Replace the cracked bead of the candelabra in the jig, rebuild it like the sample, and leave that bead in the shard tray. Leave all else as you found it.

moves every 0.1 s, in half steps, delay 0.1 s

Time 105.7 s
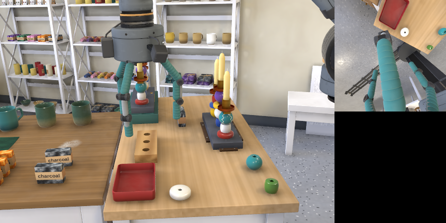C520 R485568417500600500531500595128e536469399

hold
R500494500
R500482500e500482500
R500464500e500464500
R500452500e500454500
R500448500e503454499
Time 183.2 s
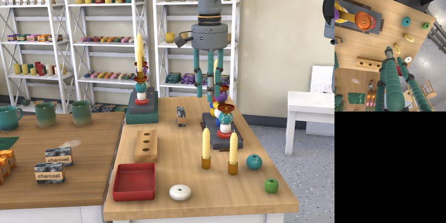C520 R528575492500600500583500444043e560458465

R519462598500570500500
R519464598501570499500
R519462598501568499500
R519464598501568499500
R522466601500570500500
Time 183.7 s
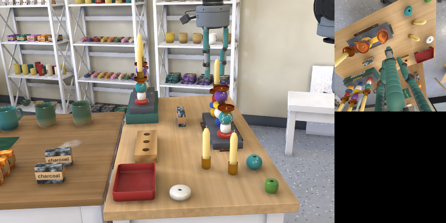C520 R533565515500600499538499407043e565458480

R520470600500570500500
R522472601501568501500
R520476600503568500500
R520480600501570499500
R518490594500570500500
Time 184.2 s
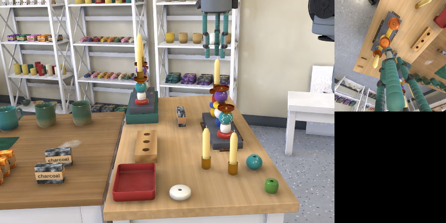C520 R540556545500600500468500405043e569464497

R518504585501566501500
R513520563501554501500
R508538540501540501500
R501566521503520500500
R498590507501506499500
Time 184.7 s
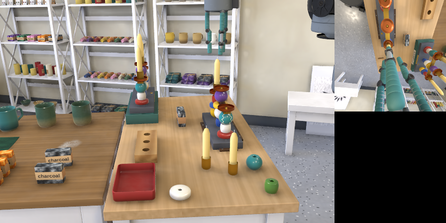C520 R544559564500600499423499436043e570474513

R497602500e486554505
R500600500
R500590500
R500572500
R500552500
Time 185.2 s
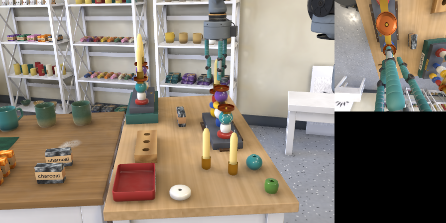C520 R544584565501600499422500438043e567488516

R500534500501500501476
R500516500
hold
hold
hold
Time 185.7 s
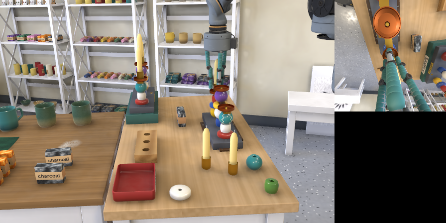C520 R544592565500600500422500438032e567493517

hold
hold
R500500500500500500490
hold
hold
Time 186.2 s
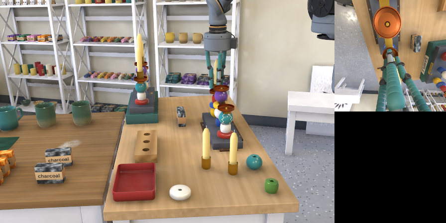C520 R544592565500600500422500438026e567493517

hold
hold
R500500500500492500500
R500500500500476500500
R500500500500440500500
R500500500499406501500
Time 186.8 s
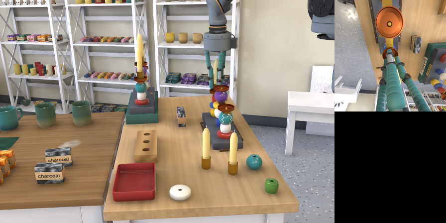C520 R544592565500600500427500432026e567492517

R500500500499390501500
R500498500499388501500
R500498500499388501500
R500498500499388501500
R500498500499388501500
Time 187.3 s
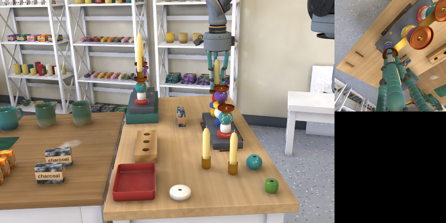C520 R544592565500600500503500400026e567489519

R500498500499388501500
R500498500499390501500
R500498500499390501500
R500498500499388501500
R500498500499388501500
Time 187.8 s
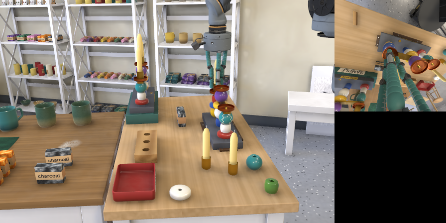C520 R544592565501600500592500461026e568486521

R500498500499390501500
R501498499499388501500
R500498500499388501500e503498503
R500498500499388501500
R500498500500388500500
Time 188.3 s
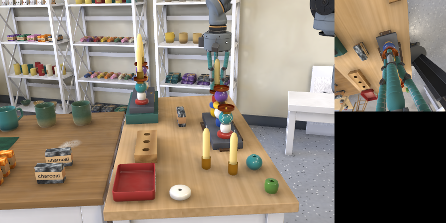C520 R544592565500600500581500559026e569484523

R501496499500388500500
R501496499500390500500
R501496499500388500500
R500496500500388500500
R500496500499388501500
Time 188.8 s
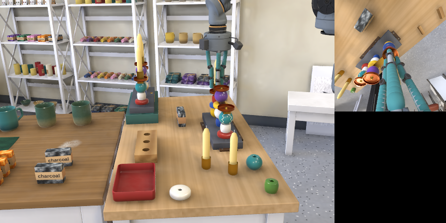C520 R544592565500600500490500600026e570483525

R500496500499390501500
R501496499499390501500
R501496499499388501500
R501496499499396501500
R501496499499434501500
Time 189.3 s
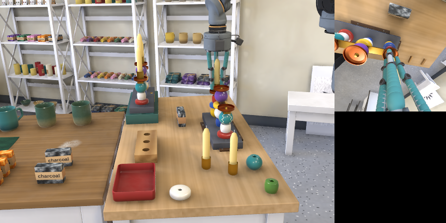C520 R544592565500600500409500542026e571482527

hold
hold
hold
R500496500500518500510
R500496500500540500500
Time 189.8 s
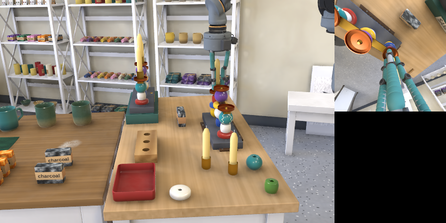C520 R544592565500600500401500515026e572482527

R500498500500570500500
R501500499500592500500
R500502500500602500500
R500502500500604500500
R500502500500602500500
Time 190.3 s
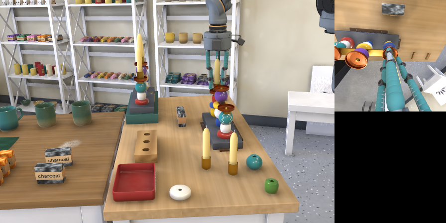C520 R544591565500600500431500573036e571482526

R500500500500604500500
R500500500499604499500
R500500500499604499500
R500500500500604500500
R500500500500604500500e493508487
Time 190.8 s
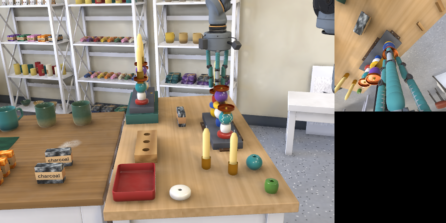C520 R544592565500600500520500598036e570483525

R500500500501604499500
R499500499501602499500
R499500499500602500500
R501500501500604500500
R501500501500604500500
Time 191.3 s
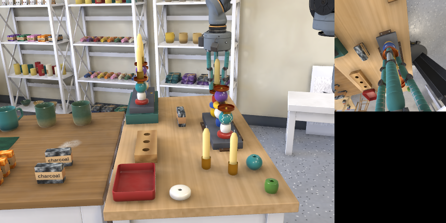C520 R544592565500600500592500540036e568485522

R499500499499604499500
R499500499499604499500
R500502500501604499500
R500500500501604499500
R500500500501604499500
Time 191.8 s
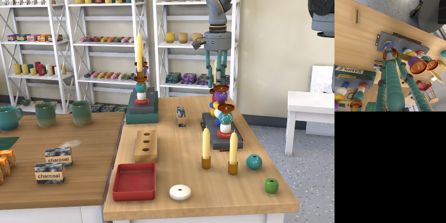C520 R544592565500600500585500447036e568487521

R500500500500604500500
R500502500500602500500
R500500500500604500500
R500500500499604499500
R500500500499602499500
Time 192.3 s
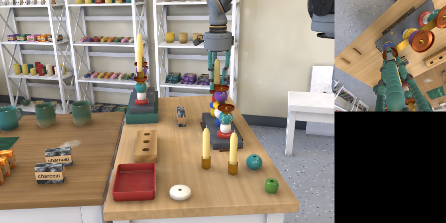C520 R544592565500600500505500400036e567489519

R500500500501600499486
R500500500501580499500e496514490
R500500500500546500500
R500500500500482500500
R500500500500422500500
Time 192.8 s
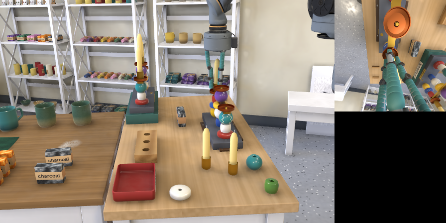C520 R544592565500600500435500424026e567492517

R500500500500394500500
R500500500500390500495
R500500500500388500500
R500500500500390500500
R500500500500390500500
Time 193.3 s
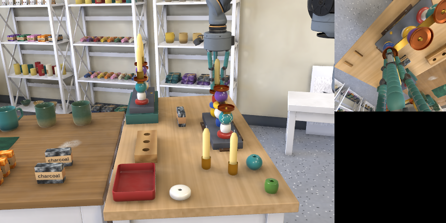C520 R544592565500600500517500401026e567489519

R500500500500390500500
R500498500499390501500
R500498500499388501500
R500498500499388501500
R500498500499388501500
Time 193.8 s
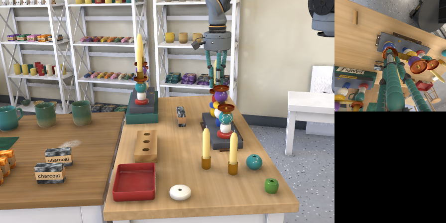C520 R544592565501600500593500463026e568486521

R500498500499390501500
R500498500499390501500
R500498500499390501500
R500498500499390501500
R500498500499390501500
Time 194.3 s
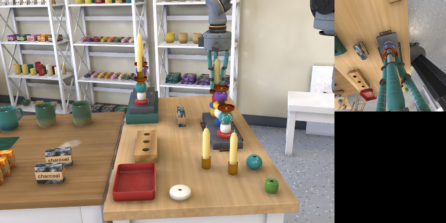C520 R544592565500600500585500552026e569484524

R500498500500388500500
R500498500500388500500
R500498500500390500500
R500496500499388501500
R500496500499388501500
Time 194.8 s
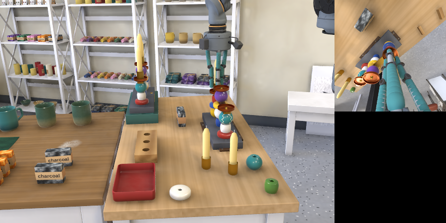C520 R544592565500600500500500600026e570482526

R500496500499390501500
R500496500501390501500
R500496500501390501500
R500496500500396500500
R500496500500434500500
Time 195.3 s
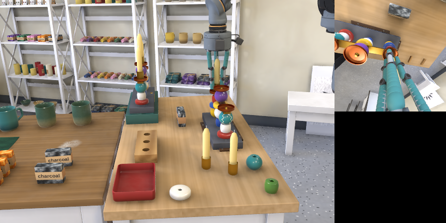C520 R544591565500600500410500543026e572482527

R500496500500476500500
hold
hold
R500496500500518500510e494498494
R500498500500542500500
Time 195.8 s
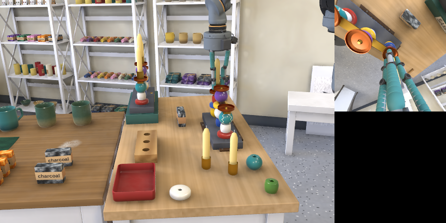C520 R544591565500600500401500514026e572482527

R500498500500572500500
R501502499500598500500
R501502499500610500500
R501502499499612499500
R500500500499614499500
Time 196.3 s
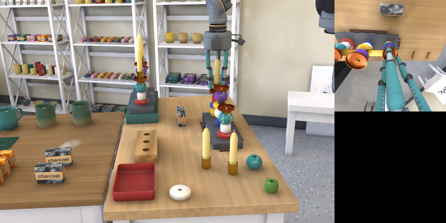C520 R544591565500600500434500575036e571482526

R500500500500612500500
R500500500501612499500
R500500500501612499500
R500500500500612500500
R500500500500612500500
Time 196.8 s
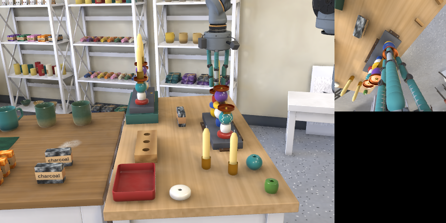C520 R544591565500600500532500595036e570483525

R500500500500612500500
R499500499500612500500e492512488
R499500499500612500500
R499500499500612497500
R501500501500612497500
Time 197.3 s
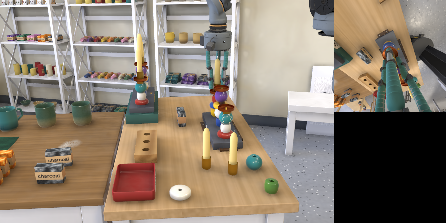C520 R544591565500600500598500521036e568485522

R501502501500612500500
R500502500500612500500
R499500499501612499500
R500500500501612499500
R500500500500612500500
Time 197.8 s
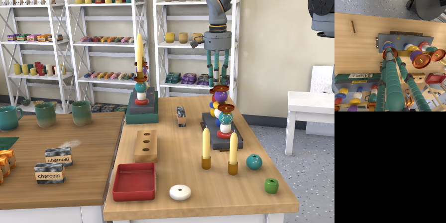C520 R544591565500600500567500426036e568487520

R500500500500612500500
R499500501500612500500
R500500500500614497500
R500500500500608497486
R500500500500584500500e499516490
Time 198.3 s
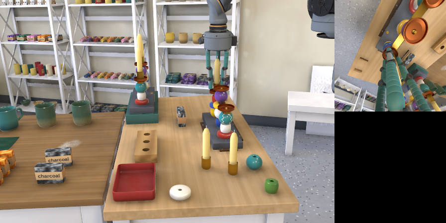C520 R544591565500600500470500405036e567490518

R500500500500548500500
R500500500500482500500
R500500500500422500500
R500500500500394500500
R500500500500388500495
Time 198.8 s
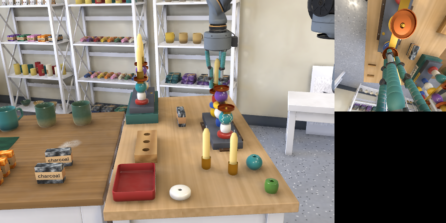C520 R544591565500600500457500410026e567491518

R500500500500388500500
R500498500500390500500
R500498500499390501500
R500498500499388501500
R500498500499390501500
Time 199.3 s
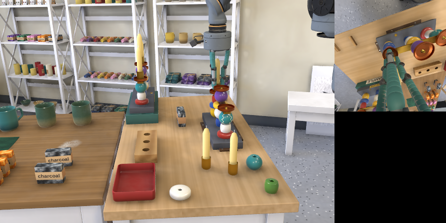C520 R544591565501600500546500411026e567488520

R500498500499390501500
R500498500499390501500
R500498500499390501500
R500498500499390501500
R500498500499390501500
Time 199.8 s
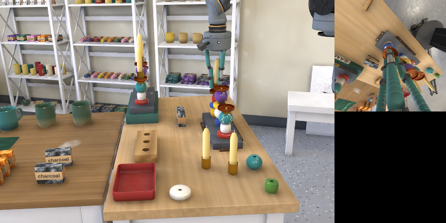C520 R544591565501600500600499504026e568485522

R500498500499390501500
R500498500499390501500
R500496500500388500500
R500496500500390500500
R500496500499390501500
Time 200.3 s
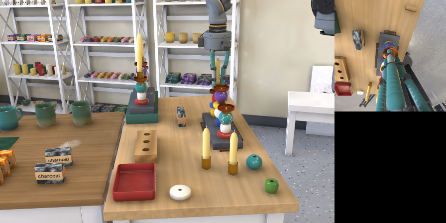C520 R544591565500600500549500587026e569483524

R500496500500388500500
R500496500500388500500
R500496500499390501500
R500496500499390501500
R500496500499390501500
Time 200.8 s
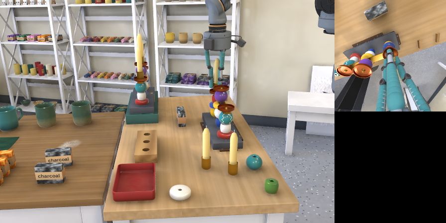C520 R544591565500600500451500587026e571482526

R500496500501388501500
R500496500501396501500
R500496500500434500500
hold
hold
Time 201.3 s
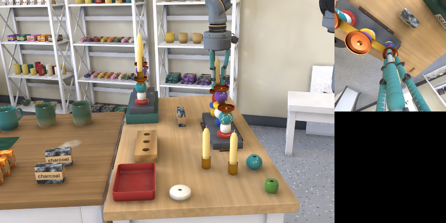C520 R544591565500600500401500516026e572482527

hold
R500496500500518500510
R500496500500542500500
R500496500500572500500e492498491
R501502499500598500500
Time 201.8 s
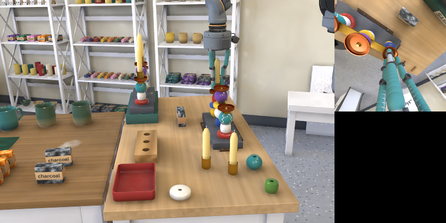C520 R544591565500600500404500529030e572481527

R500504497500610500500
R501502499499612499500
R503500500499612499500
R500500500500614500500
R497500500501612499500
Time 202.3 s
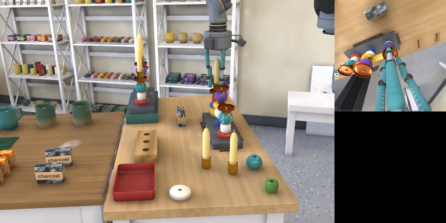C520 R544591565500600500460500592036e571482525

R500500500501612499500
R500500500500612500500
R500500500500612500500
R500500500499612499500
R500500500499612499500
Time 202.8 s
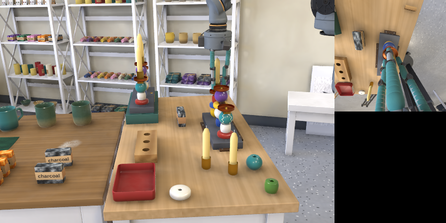C520 R544591565500600500567500574036e569483524

R500502500500612500500
R500500500501612499500
R500500500501612499500
R500500500501612499500e493514484
R500500500500612500500
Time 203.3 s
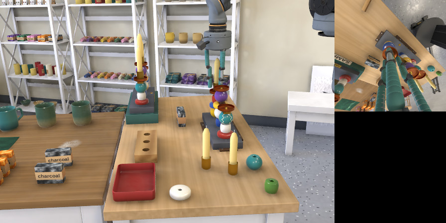C520 R544591565500600500598500479036e568485522

R499500499500612500500
R500500500501612499500
R500502500499612499500
R500502500500612500500
R501500501501612499500
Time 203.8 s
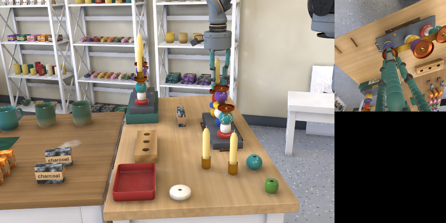C520 R544591565500600500541500409036e567488519

R500498500501612499500
R500500500500608500486
R500502500499584499500
R499500501499548499500
R500500500500484500500
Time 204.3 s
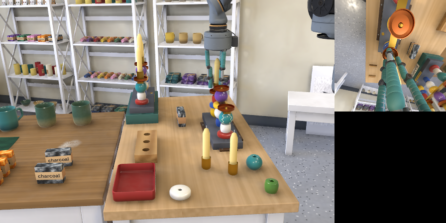C520 R544591565500600500440500420030e567491517

R500500500501424501500
R500500500501394501500
R500498500500388500495
R500498500500388500500
R500498500500388500500
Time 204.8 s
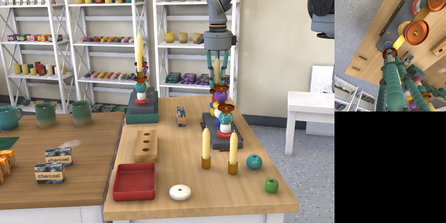C520 R544591565500600500496500400026e567489519

R500498500500388500500
R500498500499390501500
R500498500499390501500
R500498500499390501500
R500498500499390501500
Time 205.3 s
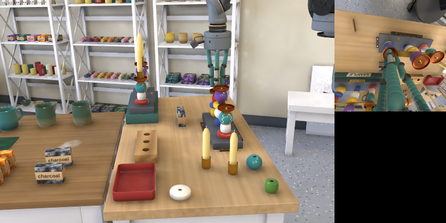C520 R544591565500600500584500446026e568486521

R500498500499390501500e504494504
R500498500499390501500
R500496500500388500500
R500496500500390500500
R500496500499390501500
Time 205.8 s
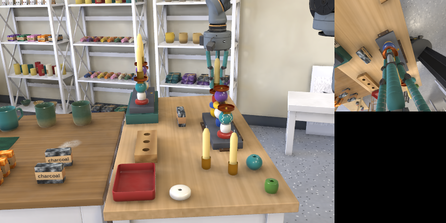C520 R544591565500600500590500543026e569484523

R500496500499388501500
R500496500500390500500
R500496500501390501500
R500496500499388501500
R500496500500388500500
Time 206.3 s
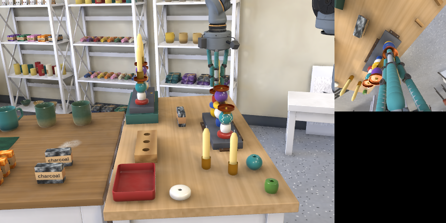C520 R544591565500600500520500598026e570482525

R500496500500390500500
R500496500499390501500
R500496500499390501500
R500496500501390501500
R500496500501396501500
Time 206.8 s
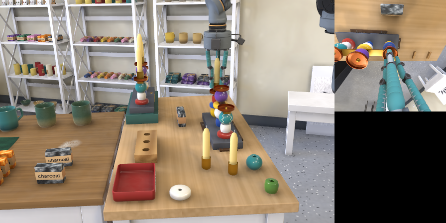C520 R544591565500600500420500560026e572482527

R500496500500434500500
hold
hold
hold
R500496500500518500510
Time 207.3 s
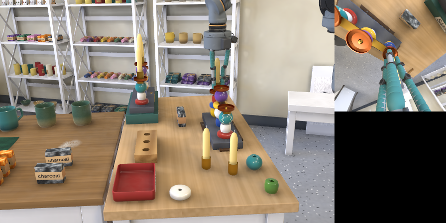C520 R544591565500600500401500515026e572481527

R500496500500542500500
R501498499500570500500
R501502499500592500500
R501502499500602500500
R500502500499606499500e492504491
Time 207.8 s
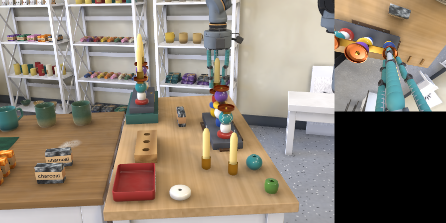C520 R544590565500600500419500558036e572481527

R500500500499606499500
R499502499500606500500
R500500500501606499500
R501500501501606499500
R500500500500606500500
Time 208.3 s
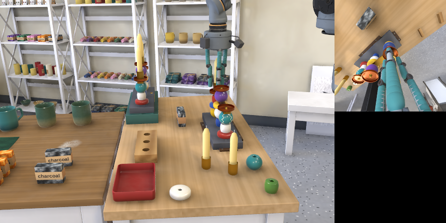C520 R544590565500600500504500600036e570482525

R499500499500606500500
R500500500500604500500
R500500500500606500500
R500500500499606499500
R500500500499604499500e493516487
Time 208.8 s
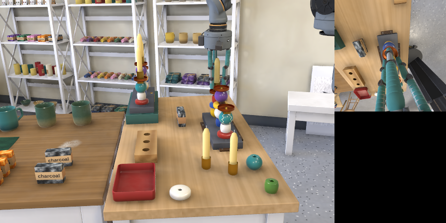C520 R544591565500600500585500552036e569483523

R500502500501606499500
R499500499501606499500
R500500500501604499500
R503502503500606500500
R500502500500606500500
